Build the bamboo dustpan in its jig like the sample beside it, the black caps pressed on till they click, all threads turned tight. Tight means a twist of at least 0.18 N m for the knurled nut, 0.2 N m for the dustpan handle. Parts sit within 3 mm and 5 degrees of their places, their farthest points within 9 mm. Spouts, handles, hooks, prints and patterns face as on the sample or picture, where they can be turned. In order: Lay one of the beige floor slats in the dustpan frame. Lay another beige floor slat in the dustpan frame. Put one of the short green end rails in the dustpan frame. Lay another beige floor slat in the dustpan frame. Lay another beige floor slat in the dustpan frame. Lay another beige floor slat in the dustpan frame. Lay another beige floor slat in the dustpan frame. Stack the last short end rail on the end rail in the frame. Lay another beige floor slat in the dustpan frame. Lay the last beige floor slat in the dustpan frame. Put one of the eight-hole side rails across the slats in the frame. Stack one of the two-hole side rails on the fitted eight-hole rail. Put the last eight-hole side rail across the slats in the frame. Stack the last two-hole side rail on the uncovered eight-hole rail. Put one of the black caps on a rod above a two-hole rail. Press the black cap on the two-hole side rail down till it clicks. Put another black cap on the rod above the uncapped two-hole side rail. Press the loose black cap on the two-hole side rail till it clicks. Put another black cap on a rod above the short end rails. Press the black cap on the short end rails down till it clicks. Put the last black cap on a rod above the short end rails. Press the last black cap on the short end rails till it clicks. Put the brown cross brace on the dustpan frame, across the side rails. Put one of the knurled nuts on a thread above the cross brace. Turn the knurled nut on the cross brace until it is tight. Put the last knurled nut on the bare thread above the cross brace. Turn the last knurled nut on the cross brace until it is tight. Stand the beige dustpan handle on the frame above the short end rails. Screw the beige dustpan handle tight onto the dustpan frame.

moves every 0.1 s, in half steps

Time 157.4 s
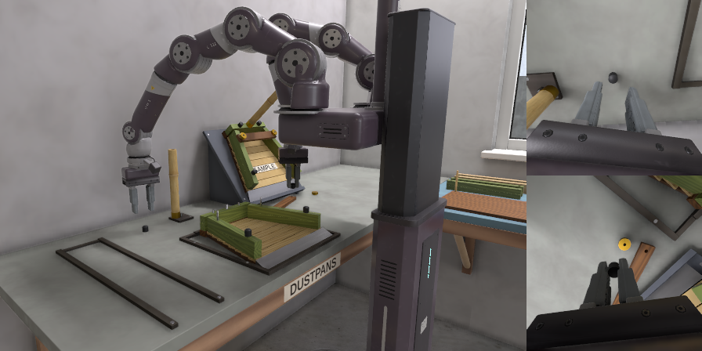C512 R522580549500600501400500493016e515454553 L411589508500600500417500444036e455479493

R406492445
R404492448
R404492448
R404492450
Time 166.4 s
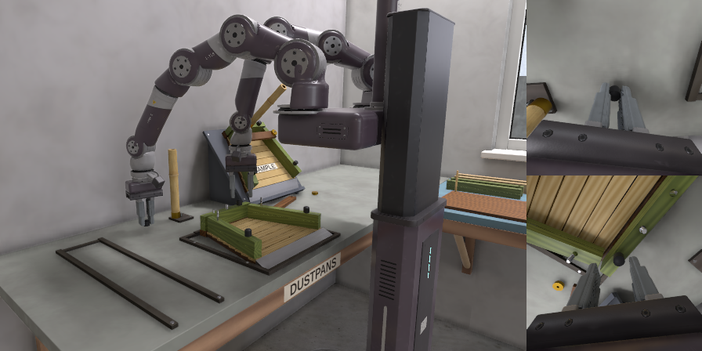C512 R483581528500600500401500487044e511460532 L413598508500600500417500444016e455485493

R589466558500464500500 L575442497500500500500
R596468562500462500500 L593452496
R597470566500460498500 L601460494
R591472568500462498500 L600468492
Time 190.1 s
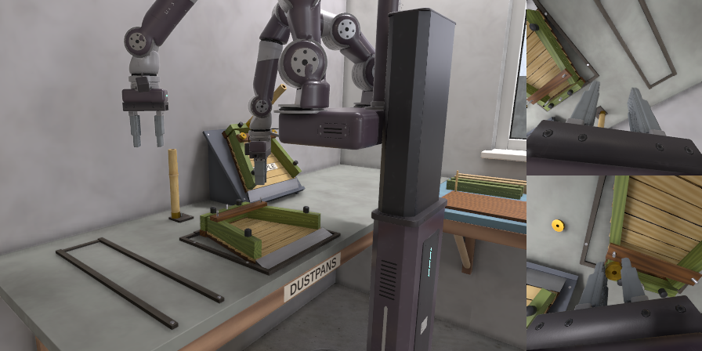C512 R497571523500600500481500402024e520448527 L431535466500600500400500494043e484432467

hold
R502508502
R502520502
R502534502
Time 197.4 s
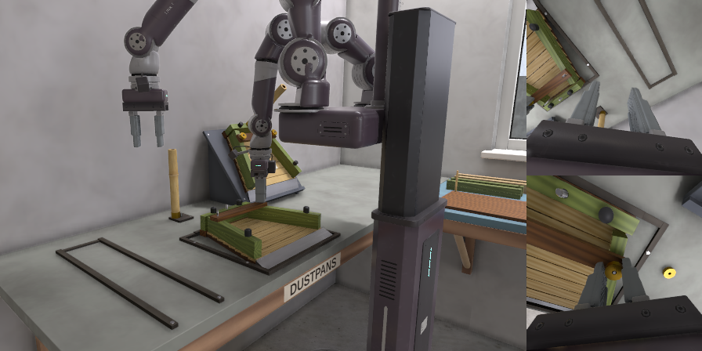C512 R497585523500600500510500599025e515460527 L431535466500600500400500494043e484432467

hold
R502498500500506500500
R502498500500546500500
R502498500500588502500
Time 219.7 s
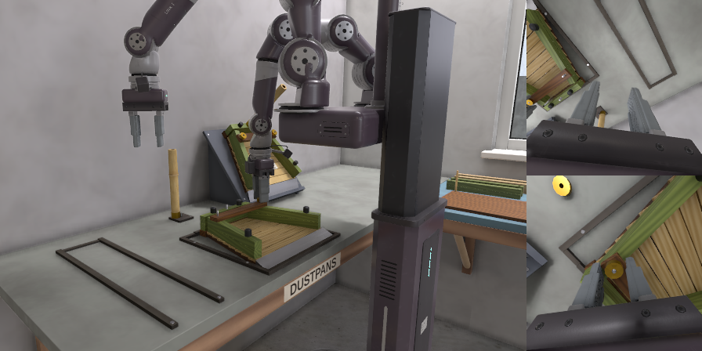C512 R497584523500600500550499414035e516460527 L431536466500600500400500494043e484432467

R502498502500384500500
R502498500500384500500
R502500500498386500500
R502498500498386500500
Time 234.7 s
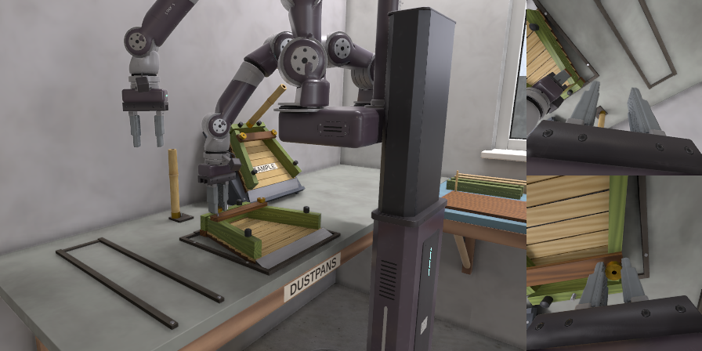C512 R468582488499600500435499424024e513475508 L431536466500600500400500494043e484432467

hold
hold
R502504502
R502508502
R502510500
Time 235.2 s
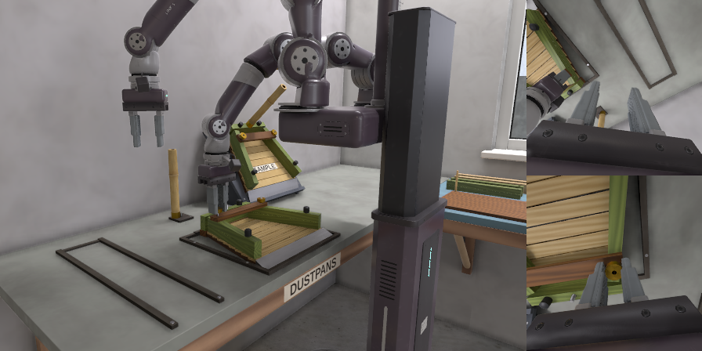C512 R468583488499600500435499424024e513476508 L431536466500600500400500494043e484432467

R502508500500506500500
R504504499500538500500
R502500500500574500500
R502500500498594500500
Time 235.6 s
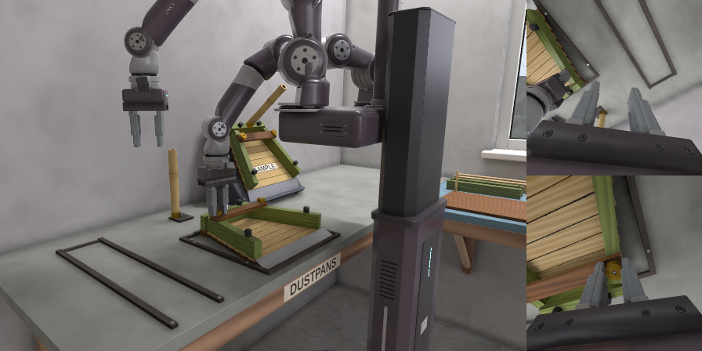C512 R468584488499600500418499443024e513477508 L431535466500600500400500494043e484432467

R502500500498600500500
R502500500498600500500
R504500499498600500500
R504498499498598500500
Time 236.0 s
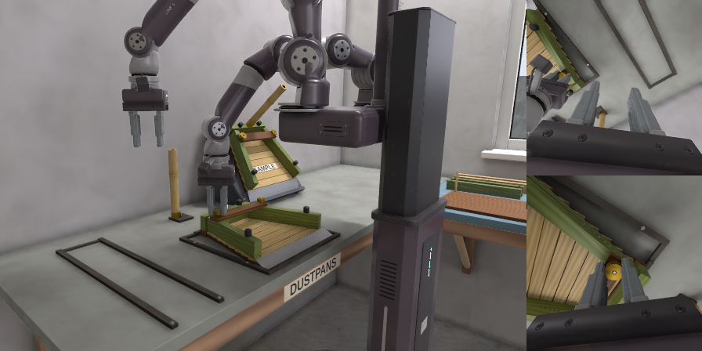C512 R468584488499600500401499511024e513477508 L431536466500600500400500494043e484432467

R504498501500598500500
R504498499500598500500
R504498499498594500500
R504498499498560500500
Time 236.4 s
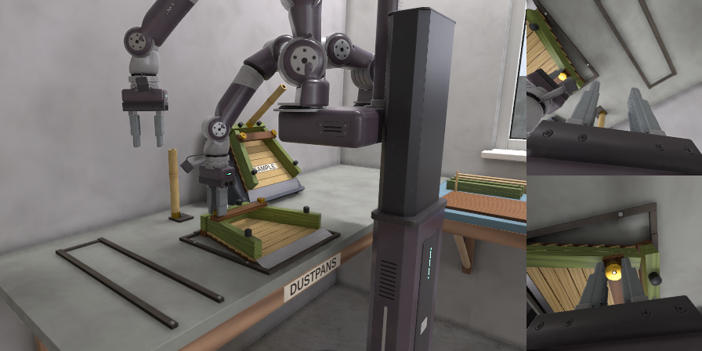C512 R468584488499600500431499572024e513477508 L431536466500600500400500494043e484432467

R504498501500524500500
hold
hold
R504498501500500500511
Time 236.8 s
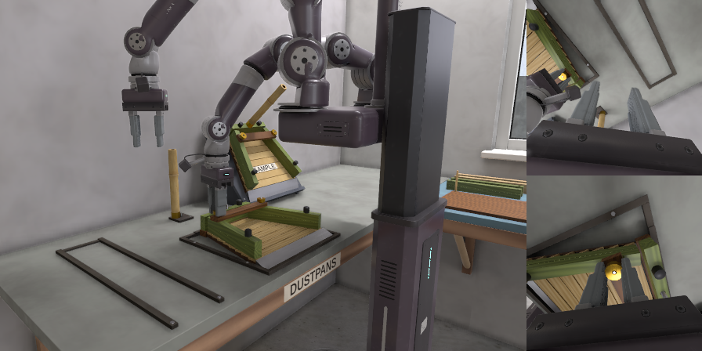C512 R468584488499600499439500579024e513477508 L431536466500600500400500494043e484432467

hold
R502498500
hold
R502498500500492500500
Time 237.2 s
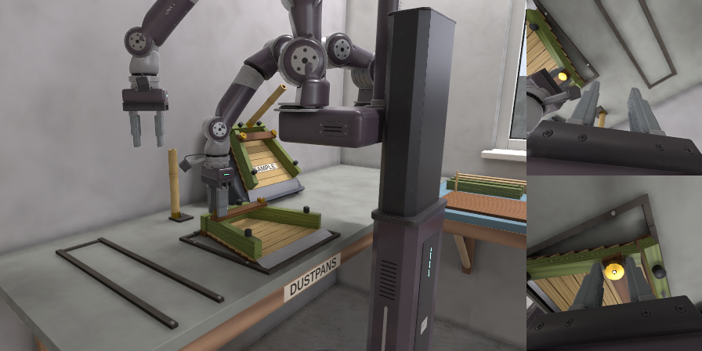C512 R468584488499600500439500579035e513477508 L431535466500600500400500494043e484432467

R502498500500454500500
R502498500500412500500
R502498502500390500500
R502498502500386502500
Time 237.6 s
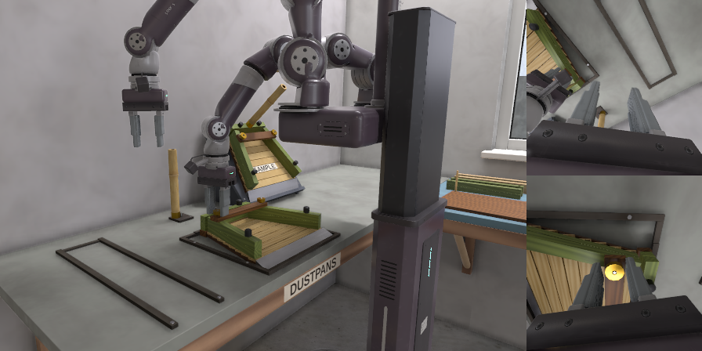C512 R468584488499600499408499539035e513477508 L431536466500600500400500494043e484432467

R502498502500384502500
R504498499500384500500
R502498500502384500500
R502498500502384500500
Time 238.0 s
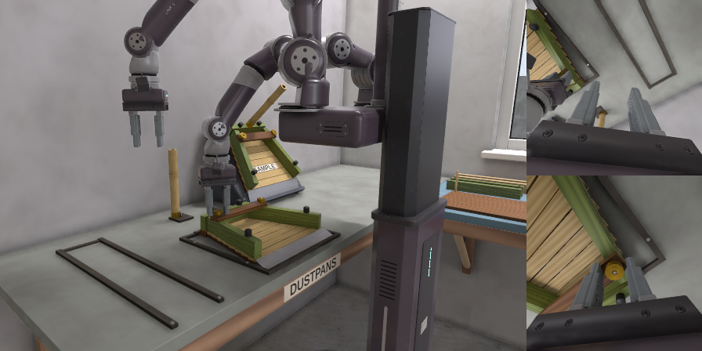C512 R468584488499600500409499458035e513477508 L431536466500600500400500494043e484432467

R502498500500386500500
R504498501500386500500
R504498501500386500500
R502498502500384500500
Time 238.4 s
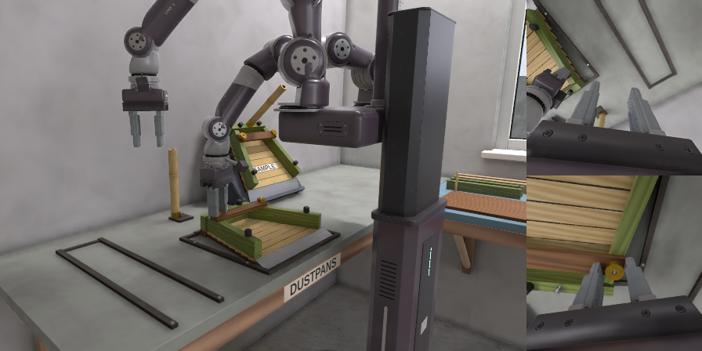C512 R468584488499600500469499405035e513477508 L431536466500600500400500494043e484432467

R502498500500384502500
R502498500500384502500
R502498500502386500500
R502498502502386500500
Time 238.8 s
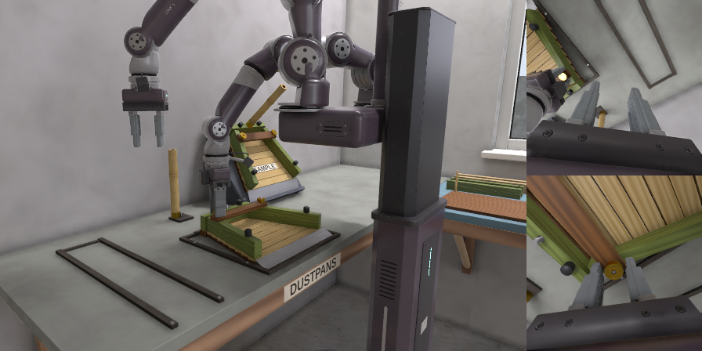C512 R468584488499600500549500413035e513477508 L431536466500600500400500494043e484432467

R502498502500384500500
R502498502500384502500
R502498500500386502500
R504498499500386502500
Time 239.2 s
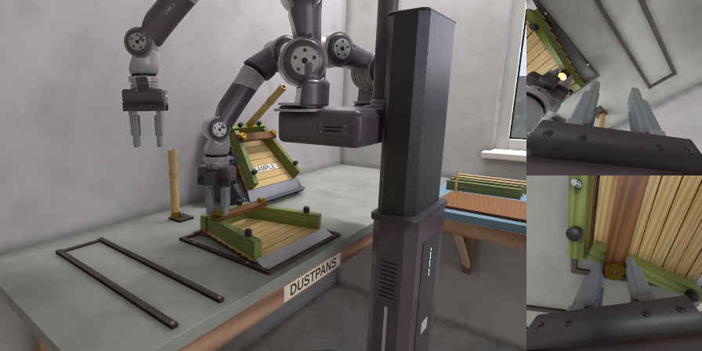C512 R468584488499600499597501477035e514477508 L431536466500600500400500494043e484432467

R504498499502384500500
R502498500502384500500
R502498500500386500500
R502498502500386502500
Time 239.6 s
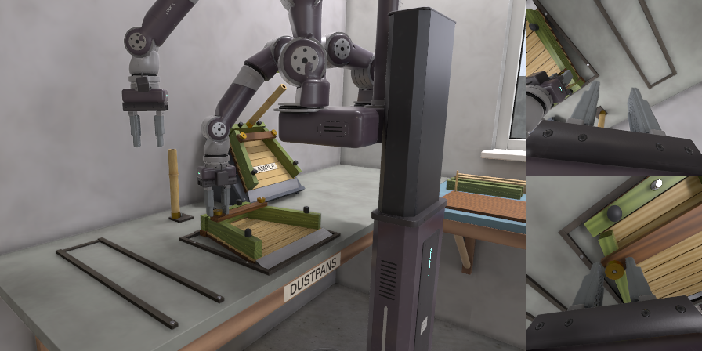C512 R468584488499600500583501556035e514478508 L431536466500600500400500494043e484432467

R502498502500384502500
R502498500500384500500
R502498500500386500500
R502498502500394502500
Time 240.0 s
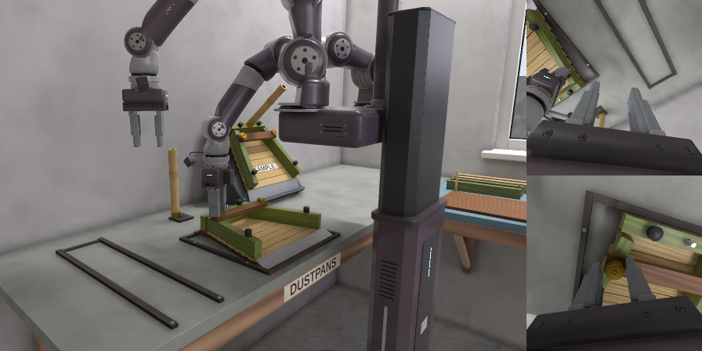C512 R468584488499600499515501599035e514478508 L431536466500600500400500494043e484432467

R502498502500430502500
hold
R502498500500496500500
R504498499500500500482
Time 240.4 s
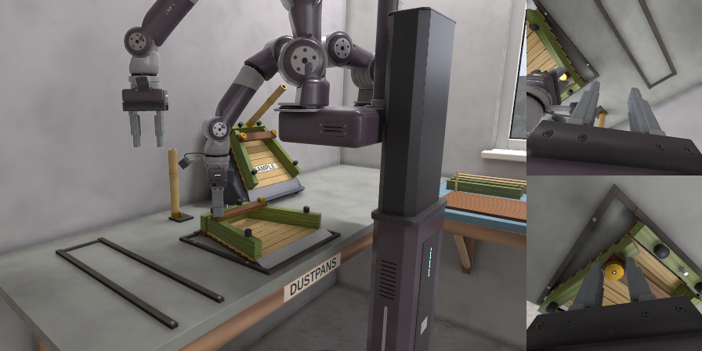C512 R468584488499600499484500599035e514477509 L431536466500600500400500494043e484432467

hold
hold
hold
R502498500500508500500
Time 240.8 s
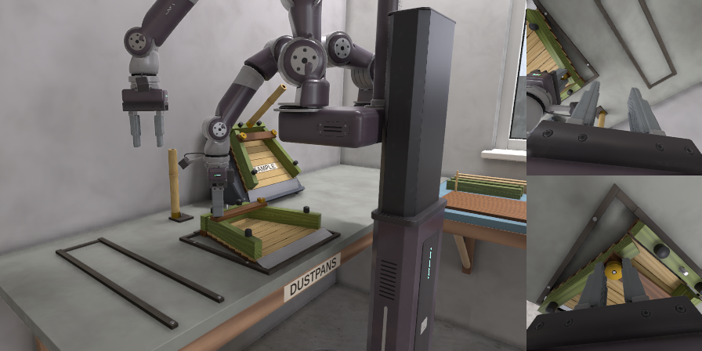C512 R468584488499600499484500599025e514477508 L431536466500600500400500494043e484432467

R502498500500546500500
R502498500500588500500e495496497 Le498504498
R502498502500610500500
R502498502498614500500
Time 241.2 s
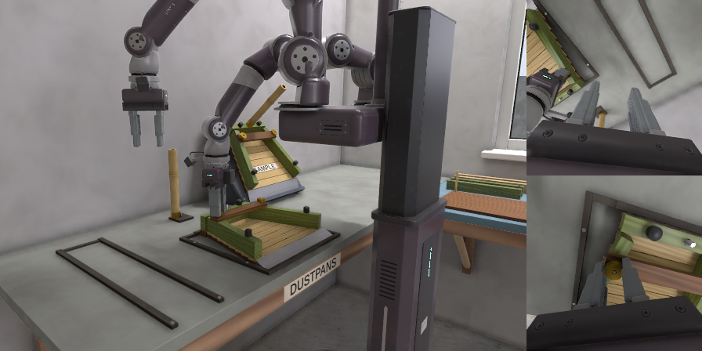C512 R468584488499600500535501594025e513477508 L431535466500600500400500494043e485432467

R502498502498616500500
R502498502500616500500
R502498502500616500500
R502498500498614500500
